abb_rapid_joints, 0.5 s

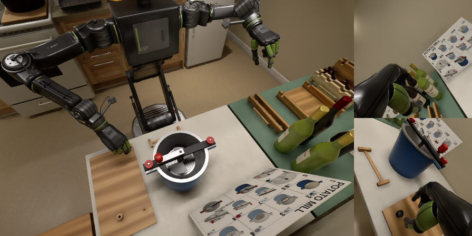R joints 83 76 -100 115 72 -38 13, 452 -289 77, 4 0 -100, 85 53 3, 28, tips 15 17 124, 15 76 126, 6 44 74, -10 40 66, -21 39 60. L joints 83 80 -58 130 53 -73 50, 475 322 339, 45 11 -89, -89 3 -45, 31, tips 15 -15 124, 16 -78 126, 6 -43 74, -10 -40 66, -21 -39 60. Torso joints 402. Base. Camera 849 -214 759, -53 24 -81, 41 91 0
T_ROB_R: MoveAbsJ [83.1,76.2,-100.0,114.8,71.7,-37.5,13.3], vmax, fine, tool0;
T_ROB_R: g_MoveTo 27.8;
T_ROB_R: Set_thumb [15.4,17.3,124.2];
T_ROB_R: Set_index [15.1,76.4,125.6];
T_ROB_R: Set_middle [6.2,43.6,73.8];
T_ROB_R: Set_ring [-9.8,40.0,66.0];
T_ROB_R: Set_little [-21.0,39.3,59.6];
T_ROB_L: MoveAbsJ [83.2,79.5,-57.6,130.5,53.5,-72.6,49.5], vmax, fine, tool0;
T_ROB_L: g_MoveTo 31.2;
T_ROB_L: Set_thumb [14.9,-14.6,124.3];
T_ROB_L: Set_index [15.5,-78.5,125.5];
T_ROB_L: Set_middle [5.8,-43.1,73.7];
T_ROB_L: Set_ring [-9.8,-40.4,66.1];
T_ROB_L: Set_little [-21.4,-38.9,59.6];
Set_torso [401.6];
Set_base [0.0,0.0,0.0];

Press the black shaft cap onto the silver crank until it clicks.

T_ROB_R: MoveAbsJ [82.5,76.4,-100.3,114.4,72.8,-38.0,12.7], vmax, fine, tool0;
T_ROB_R: g_MoveTo 27.6;
T_ROB_R: Set_thumb [15.4,17.4,124.3];
T_ROB_R: Set_index [15.0,76.3,125.6];
T_ROB_R: Set_middle [5.9,43.6,73.3];
T_ROB_R: Set_ring [-9.8,39.9,66.0];
T_ROB_R: Set_little [-20.7,39.3,59.6];
T_ROB_L: g_MoveTo 31.4;
T_ROB_L: Set_thumb [15.1,-15.2,124.3];
T_ROB_L: Set_index [15.5,-78.0,125.5];
T_ROB_L: Set_middle [5.7,-43.1,73.8];
T_ROB_L: Set_ring [-9.9,-40.6,65.9];
T_ROB_L: Set_little [-21.1,-39.3,59.3];
Set_base [0.0,-0.1,0.0];
